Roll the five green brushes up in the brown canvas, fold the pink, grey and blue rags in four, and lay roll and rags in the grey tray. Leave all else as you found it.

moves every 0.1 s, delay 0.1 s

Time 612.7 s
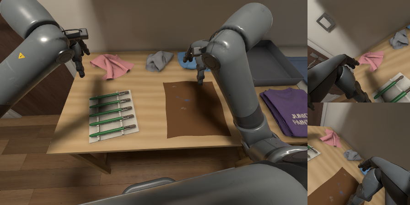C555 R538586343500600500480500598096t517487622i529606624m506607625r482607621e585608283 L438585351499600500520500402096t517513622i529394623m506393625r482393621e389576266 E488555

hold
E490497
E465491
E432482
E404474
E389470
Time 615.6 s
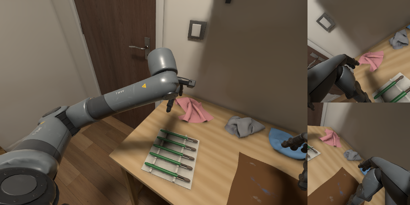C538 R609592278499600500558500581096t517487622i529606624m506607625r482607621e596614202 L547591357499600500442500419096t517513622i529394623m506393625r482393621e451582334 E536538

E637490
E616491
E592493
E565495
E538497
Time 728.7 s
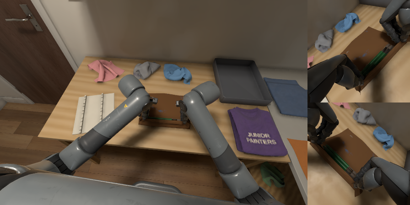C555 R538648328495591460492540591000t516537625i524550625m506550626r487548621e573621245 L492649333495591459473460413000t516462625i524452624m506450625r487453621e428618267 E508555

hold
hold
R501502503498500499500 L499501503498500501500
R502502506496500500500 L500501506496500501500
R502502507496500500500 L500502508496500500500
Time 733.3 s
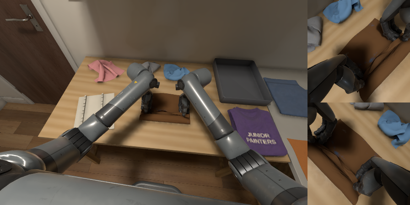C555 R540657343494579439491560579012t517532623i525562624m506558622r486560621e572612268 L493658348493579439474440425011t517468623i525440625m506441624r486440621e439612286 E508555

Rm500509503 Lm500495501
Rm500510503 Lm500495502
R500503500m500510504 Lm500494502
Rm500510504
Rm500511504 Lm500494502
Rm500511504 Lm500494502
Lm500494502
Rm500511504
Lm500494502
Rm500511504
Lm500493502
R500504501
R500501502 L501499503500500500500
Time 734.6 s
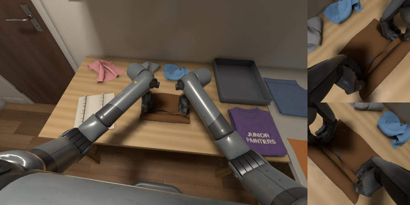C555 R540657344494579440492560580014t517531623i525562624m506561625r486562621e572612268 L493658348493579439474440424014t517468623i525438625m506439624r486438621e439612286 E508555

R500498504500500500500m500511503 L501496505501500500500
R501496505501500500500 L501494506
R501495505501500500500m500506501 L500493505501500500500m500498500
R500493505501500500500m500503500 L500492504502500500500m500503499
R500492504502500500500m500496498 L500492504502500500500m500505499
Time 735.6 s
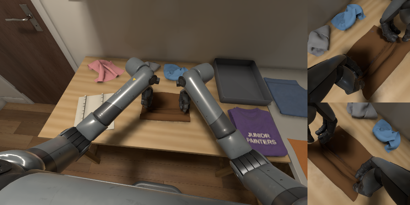C555 R541650346494584446492553584015t517531623i525562624m506563625r486562621e574612267 L493651351494584446474447420014t517468623i525438625m506438625r486438621e438612285 E508555

R499493499504500500500 L500493499505500499500
R500493499504500500500 L499492499504500500500
R500493498504500499500 L499493499504500500500
R500496499 L500496499
R500499500501500500500
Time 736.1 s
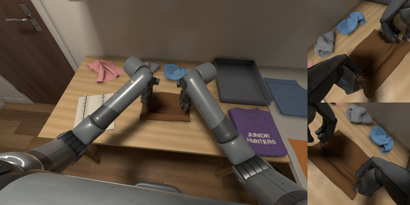C555 R540647345495588453493547588014t517531623i525562624m506562625r486562621e575613264 L493647350495588453473454415014t517468623i525438625m506438625r486438621e435612283 E508555

hold
hold
R501501509504499499500t500496500i500504500m500504500r500504500 L501501509505500499500t500503500i500497500m500497500r500496500
R502503518509499499500t500491500i501510500m500509500r499509500 L502502519509500499500t500509500i501492500m500492500r499491500
R502503522510500499500t500490500i501510500m500510500r499509500 L502502523510500499500t500511500i501490500m500490500r499490500
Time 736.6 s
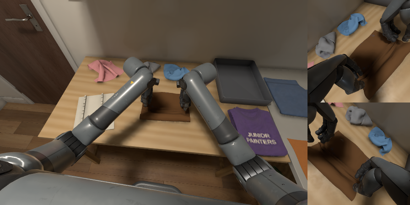C555 R541647349496590457492542590018t517529623i525564624m506564625r486564621e575613265 L493647353496591458473458413017t517470623i525436625m506436625r486436621e435612284 E508555

R503504522510500499500r499507500 L503503522511500499500t500508500
R502504522511500499500 L503503521511499499500r500496500
R502504520511500499500r500502500 L502503521511499499500
R502505517510499499500 L502504519510500499500
R502508515509500499500 L502507515509500499500
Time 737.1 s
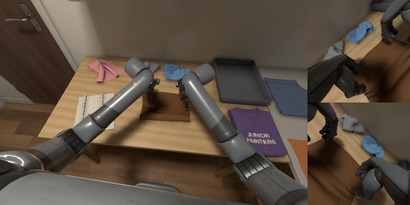C555 R542649361498597476493524597035t517521623i526572624m506573625r485573621e576612266 L495649366497597476473477407035t517479623i526427625m506427625r485427621e435611285 E508555

R502509514509500500500 L502508514509500499500
R502509514509500500500 L501509514508500499500
R502508514508500499500 L501509514508500499500
R501508512508500499500 L502508513508500499500
R500504508 L501505508505500499500
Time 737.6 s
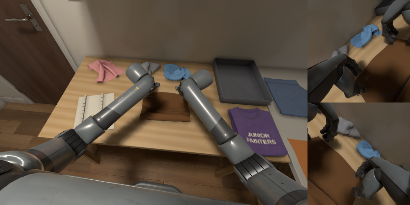C555 R543654370499600491493509599036t517521623i526573624m506573625r485573621e575613265 L496654375499600492472492404036t517479623i526427625m506427625r485427621e436612284 E508555

hold
hold
hold
R498502501501499500500 L498502498500499500500
R497504502501498499500 L496504497501498501500
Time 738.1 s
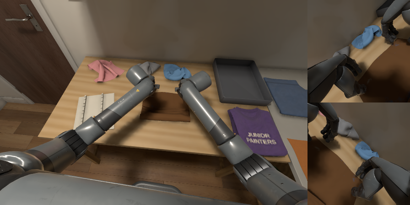C555 R543655371499600494493506600036t517521623i526573624m506573625r485573621e575613265 L496655376500600495472495404036t517479623i526427625m506427625r485427621e436612284 E508555

R496504502501498499500 L495505497501497501500
R496503502501498500500 L496505497
R498503501 L498504498500499500500
R499503500 L499503500
R500504500 L500504500
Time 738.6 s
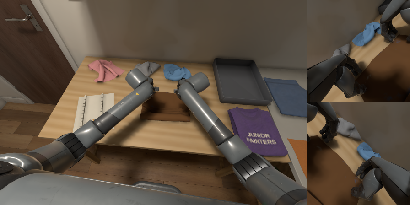C555 R542657372500600496490504599036t517521623i526573624m506573625r485573621e575613265 L494657375499600496476495403036t517479623i526427625m506427625r485427621e435613282 E508555

R500504500 L500503500
hold
hold
hold
R500501499 L500502500
R500502499
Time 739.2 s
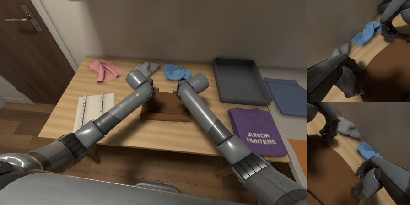C555 R541658372500600496490504599036t517521623i526573624m506573625r485573621e574613265 L494658375499600495476495403036t517479623i526427625m506427625r485427621e435613281 E508555

hold
L500500500
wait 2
R500501500 L500501500
R500502500 L500502500
Rm500501500
R500502500i500501501
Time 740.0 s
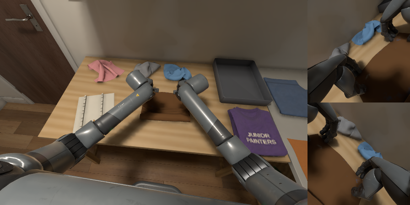C555 R541659372500600496490504599035t517521623i526572624m506573624r485573621e574613265 L494659375499600495476495403036t517479623i526427625m506427625r485427621e436613282 E508555

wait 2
L500502500
Ri500502500
L500502500
hold
Ri500503500
Ri500503501
Rt500502500i500499500m500497500r500497500 Lt500497500i500502500m500503500r500502500
R501502499t500505500i500496500m500495500r500495500 L500502499t500494500i500505500m500505500r500504500
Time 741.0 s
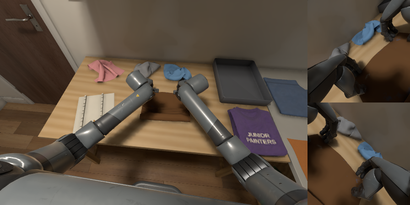C555 R541659372500600496490504599035t517521623i526572625m506573624r485573621e574613265 L494660375499600496476496403035t517479623i526428625m506428625r485427621e436613282 E508555

R501503498i500495500r500495500 L499502498m500505500r500504500
R501502497t500504500m500495500r500495500 L499502497t500496500i500505500m500506500r500504500
R501502496t500503500i500496500m500495500r500495500 L499502496t500497500i500505500m500506500r500504500
R501502497t500503500i500495500m500495500r500495500 L499502497t500497500i500505500m500506500r500504500
R501502497t500503500m500495500r500495500 L498502497t500497500i500505500m500506500r500504500
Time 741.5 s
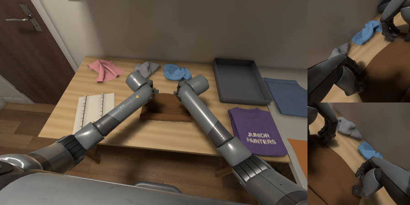C555 R541659371500600496490504599023t517527623i525567625m506565624r486565621e575614264 L494660374499600496476496403020t517472623i525434625m506437625r486433621e435614280 E508555

R501502497t500503500i500495500m500495500r500495500 L498502497t500497500i500505500m500506500r500504500
R501502497t500504500i500495500m500495500r500495500 L498502497t500496500i499505500m500506500r500504500
R502502497t500504500i500495500m500495500r500495500 L498502498t500496500i499506500m500506500r500504500
R502503497t500504500i499494500m500495500r500495500 L498502498t500496500i499506500m500506500r500504500
R502503497t500504500i499494500m500495500r500495500 L498502497t500496500i499507499m500506499r500504500
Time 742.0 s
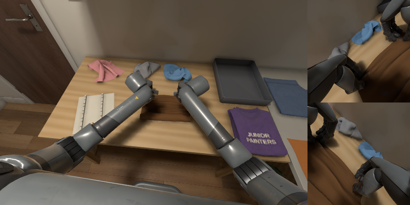C555 R541659370500600496490504599011t517532623i525561625m506557625r487557621e575614263 L494660372499600496476496403007t517467623i525441625m506446625r486439621e434614279 E508555

R502503496t500504500i499494500m500495500r500494500 L498502497t500496500i499507499m500506499r500504500
R502503496t500504500i499493499m500495500r501494500 L498502497t500496500i499507500m500505500r500504500
R502503497t500504500i499493499m500495500r501494500 L498501498t500496500r500505500
R502502497t500504500i499494499m500495500 L498501498t500495500i499506499r500505500
R502502497t500504500i500495500m500496500 L499502498t500494499r500505500
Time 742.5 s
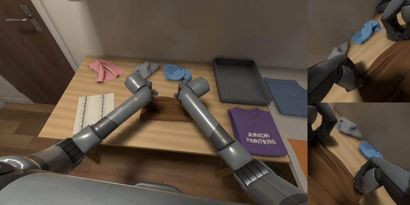C555 R541659368500600496490504599000t517538624i524552625m506550625r487549621e576615261 L493660371499600496476496403000t517464624i524448625m506451625r487446621e433615278 E508555

Rt500504500i500495499 L499502498t500494499r500505500
Rt500505500 Lt500492497i500505498m500503498r500505500
Rt500506500 Lt501487496i499508497m500505497
Rt500507499 Lt501484494i499510496m500506497
Rt500506498i500497499m500498499
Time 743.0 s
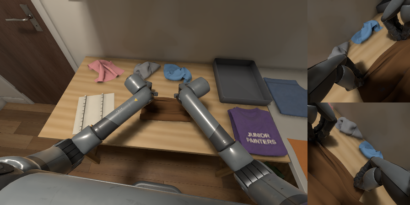C555 R542659367500600496490504599000t517540624i524551625m506548625r487548621e576615261 L493660370499600496476496403000t517463624i524449625m506451625r487452621e433615278 E508555

Rt501511496i499494498m500497498
Rt501515494i499491496m500495497
Rt501516494
hold
R501501500t502509497i500496499m500500499r500504500
R501500500501500500500t501493500i501508501m500512501r499516502
R501498500t501481501i502518501m500522501r498523500
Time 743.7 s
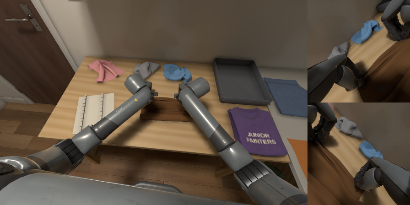C555 R542659367500600496490504599000t516542624i524552625m506549625r487550621e576615261 L493660370499600496476496403000t517463624i524449625m506451625r487452621e433615278 E508555

R500497500501500500500t501483500i502521499m500521500r498519500
R500497500t500484500i502520497r499509499
R499497500501500500500i501510498m500506499r500505499
R499497500i500503500
R499497500501500500500i500499501
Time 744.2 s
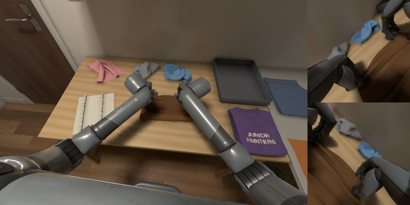C555 R542657367500600498490502599035t517521624i526574624m506572625r485572621e576615260 L493660370499600496476495403000t517463624i524449625m506451625r487452621e433615278 E508555

R500497500502500500500
R500497500
R499497500501500500500
R499497500
hold
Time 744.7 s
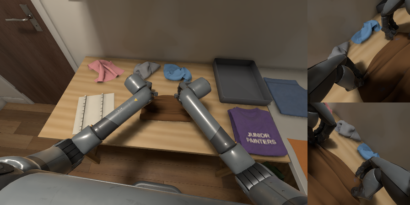C555 R541655367500600500490500599036t517520624i526573625m506573625r485573621e576616259 L493660370499600496476495403000t517463624i524449625m506452625r487452621e433615278 E508555

hold
R500502501
R500505502
R499506502
R499505502
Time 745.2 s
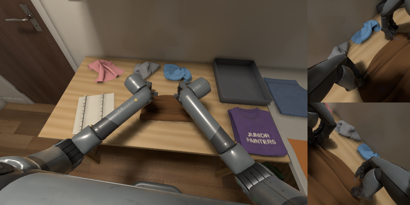C555 R541657368500600500490500599036t517520624i526573625m506573625r485573621e576615259 L493660370499600496476495403000t517463624i524449625m506452625r487452621e433615278 E508555

R500504501
R500504501
R500505500
R500504500
R500504500
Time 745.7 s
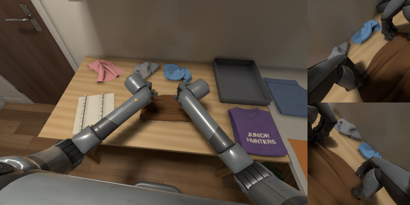C555 R541659368500600500490500599036t517520624i526573625m506573625r485573621e575616260 L493660370499600496476495403000t517463624i524449625m506451625r487452621e433615278 E508555

hold
Rt500501500
hold
Rt500504500i500496500m500497500r500498500
R500503499t500506500i499494500m500495500r500495500
hold
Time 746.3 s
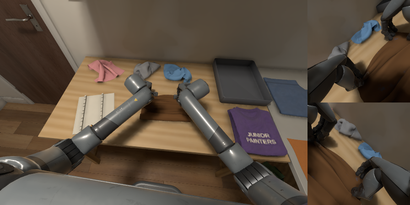C555 R541659368500600500490500599032t516521624i526570625m506570625r485571621e575616260 L493660370499600496476496403000t517463624i524449625m506452625r487452621e433615278 E508555

R501504499t501506500i499494500m500495500r500495500
R501504499t501506500i499494500m500495500r500495500
R501504499i499494500m500495500r500495500
R501504499t500506500i499493500m500495500r500495500
R501504498t500506500i499493500m500495500r500495500
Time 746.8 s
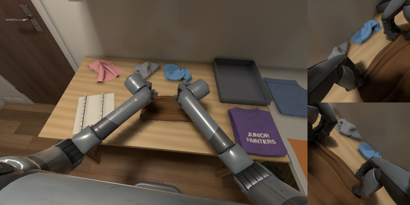C555 R541659368500600500490500599018t516527624i525561625m506563625r486563621e576616260 L493660370499600496476496403000t517463624i524449625m506452625r487452621e433615278 E508555

Rt500507499i499493499m500495500r500495500
R501504499t501507499i499493499m500495500r500495500
R501504499t501507500i499493500m500495500r500495500
Rm500495500r500495500
R501503498t500505500i500494499m500495500r500495500
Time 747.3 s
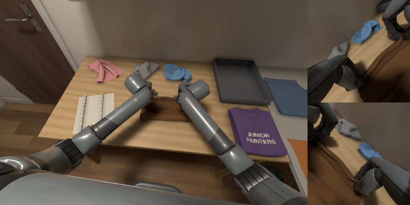C555 R541659367500600501490499599002t517535624i524552625m506555625r487556621e576616259 L493660370499600496476495403000t517463624i524449625m506452625r487452621e433615278 E508555

Rt500507500m500495500r500495500
Rt500507500m500494500r500495500
R501504500t500504499i500497499m500498499r500495500
Rt501510497i499493498m500496498
Rt502516494i499490496m500494497
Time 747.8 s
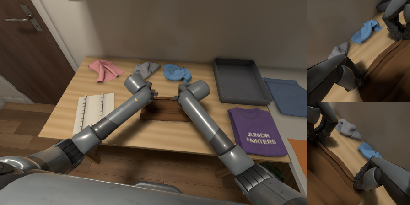C555 R541658367500600501490499599000t516536625i524551625m506552625r487549621e576616259 L493660370499600496476495403000t517463624i524449625m506452625r487452621e433615278 E508555

Rt502519493i499489495m500493497
hold
Rt502519494i499488496
hold
R501502499 L500500500
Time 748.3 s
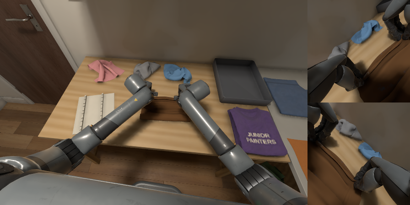C555 R541658367500600501490499599000t516537625i524552625m506552626r487548621e576616259 L493660370499600496476495403000t517463624i524449625m506452625r487452621e433615278 E508555

R501500499499500500500 L500498500
R500498499499501500500 L500496500501501500500
R500496498 L500495499
R500495498499501500500 L500495499
R500494498 L500494499501500500500
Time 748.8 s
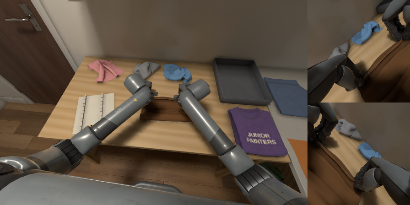C555 R541657366500600499491501600000t516537625i524551625m506552626r487548621e576616258 L493658370499600496475496403000t517463624i524449625m506451625r487452621e433615277 E508555

R500492498 L500492498
R500490497501500500500 L499491497501500499500
R500488497502500500500 L499489497502501499500
R500488497 L499488496
R500489497501500500500 L500489496501500500500
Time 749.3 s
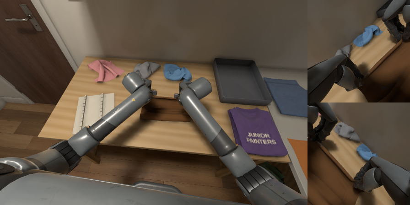C555 R541651364500600501491499600000t516537625i524551625m506552626r487548621e577616257 L493652368500600499474499403000t517463624i524449625m506451625r487452621e431615276 E508555

R500489496502500500500 L500489496502500500500
R500488494502500500500e506501495 L499488494502500500500e493500497
R499487491502500500500e506501493 L499487491502500499500e492500495
R498487489502500500500 L498487489502500499500
R498486489502500500500 L498486489502500499500
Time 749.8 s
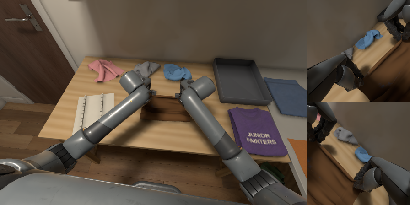C555 R541645360500600504491496600000t516537625i524551625m506552626r487548621e579617254 L492646364501600503474503403000t517463624i524449625m506451625r487452621e428615273 E508555

R499486489502500500500 L499486489502500500500
R499487489502500500500 L499487489502500500500
R499490488502500500500 L499490488502500499500
R499492486502500500500 L498493486502500499500
R498493485502500500500 L498493485502500500500
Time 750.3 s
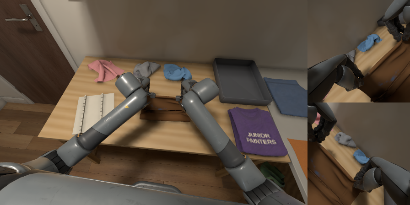C555 R540638354500600509491491599000t516537625i524551625m506552626r487548621e580618248 L492639358502600507474507404000t517463624i524449625m506451625r487452621e425616268 E508555

R498494485502500501500 L498493486502500500500
R499494486502500501500 L499494486502500499500
R499494486502500500500 L499494486502500499500
R498495486502500500500 L498496486502500500500
R498496487502500500500 L498497487502500500500
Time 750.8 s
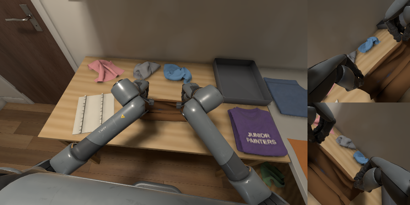C555 R539635346499599513492487599000t516537625i524551625m506552626r487548621e581620240 L491636350503599511474512404000t517463624i524449625m506451625r487452621e422617261 E508555

R499498487502500500500 L498498487502500500500
R499498488502500500500 L499498489502500500500
R499499493 L499499493
R500500498
hold
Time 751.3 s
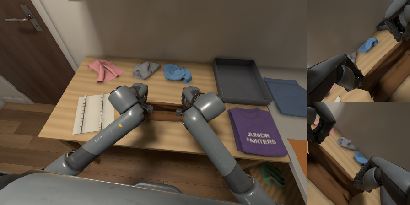C555 R539634342499599516492484598000t516537625i524551625m506552626r487548621e581620235 L490635346503599514474514404000t517463624i524449625m506451625r487452621e420618257 E508555

L500500501
hold
R500500499 L500500499
R499501494501500500500 L500501495501500499500
R499502490 L499502491
R499502488502500500500 L498502488502500500500
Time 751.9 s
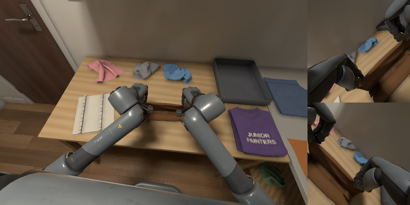C555 R538635340499599516492484598000t516537625i524551625m506552626r487548621e581620232 L490636344504599514474515404000t517463624i524449625m506451625r487452621e420618254 E508555

R499502487 L499502488
R499503487501500500500 L499503489501500500500
R499503488502500500500 L499504489501500499500
R499505489 L498505489502500499500
R498507489501499501500 L498506489
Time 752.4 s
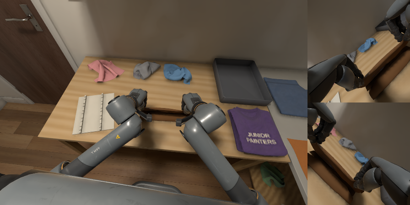C555 R538636333499598520492480598000t516537625i524551625m506552626r487548621e582620224 L490637338505598517474518405000t517463624i524449625m506451625r487452621e417617246 E508555

R498508489 L499508490501500500500e494497489
R499508490501500500500 L499508490501500500500e495497489
R499508490502500500500 L499508491502500500500e496498488
R499508490502500500500 L499508491
R500509491502500500500 L499509492501500499500
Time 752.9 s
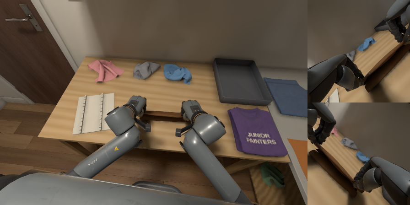C555 R537640328498597522491478597000t516537625i524551625m506552626r487548621e582619216 L489641333505598520475521406000t517463624i524449625m506451625r487452621e415616240 E508555

R500511493 L499512493502500499500
R499512494501500500500 L499512494
R499512494502500500500 L499512495501500500500
R499512494 L499512495502500500500
R499512495501500500500 L499512494
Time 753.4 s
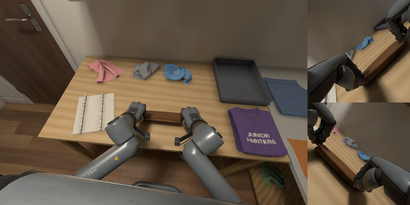C555 R537646324498597525492475596000t516537625i524552625m506552626r487548621e581618209 L489648329506597523475523406000t517463624i524449625m506451625r487452621e415615234 E508555

R500510496501500500500 L500509496
R500508498 L500508499501500499500
R500507500501500500500e502499499 L500508500
R500507500 L500507500501500500500
R500507500 L500507500
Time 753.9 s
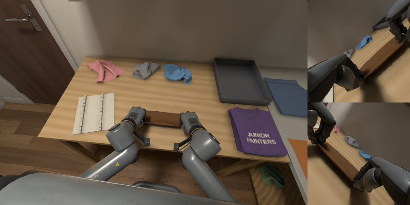C555 R537651323498596527492473596000t516537625i524551625m506552626r487548621e581617207 L489652328507597525475526407000t517463624i524449625m506451625r487452621e415615231 E508555

R500507500501500500500 L500507500
R500505500
L500502500
hold
L500500500
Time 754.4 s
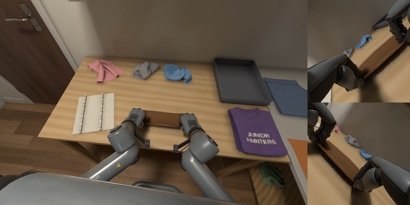C555 R537654323498596528492472596000t516537625i524551625m506552626r487548621e580617207 L489655328507597525475526407000t517463624i524449625m506451625r487452621e415615231 E508555

hold
R500502500 L500502500
R500504501 L500504501
R501505501 L500505501
R501505501 L500505501
R500505501 L500505501
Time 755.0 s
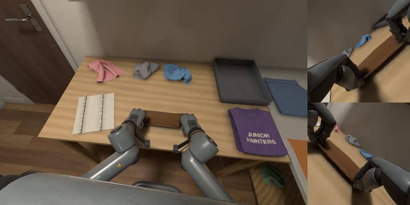C555 R537656323498596528492472596000t516537625i524552625m506552626r487548621e580618207 L489657328507597525475526407000t517463624i524449625m506451625r487452621e416615231 E508555

R500505501 L500505501
R500503501 L500503501
hold
hold
hold
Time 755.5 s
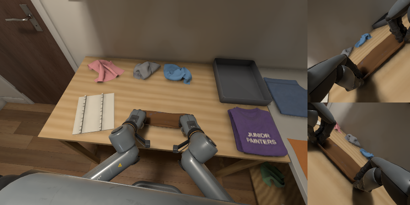C555 R537657324498596528492472596000t516537625i524552625m506552626r487548621e579618207 L489658329507597525475526407000t517463624i524449625m506451625r487452621e416616231 E508555

Rt502516494i499490496m500495497r500501500 Lt501486495i499508497m500504497r500499500
Rt501508497i500499499m500501498r499506500 Lt501494498i500500499m500497499r499493501
Rt501498498i501506499m500508499r499514501 Lt500503499i501492499m500489500r499491500
Rt500494499m500510499r499510500 Lt500506500i501493499m500486501r499488500
Rt500492499i501511499m500509500r499508500 Lt500508500i501489500m500489500r499491500
Rt500494500i501508500m500504500 Lt500505500i501493500m500495499
Rt500498500i500504500r500503500 Li500497500m500499499
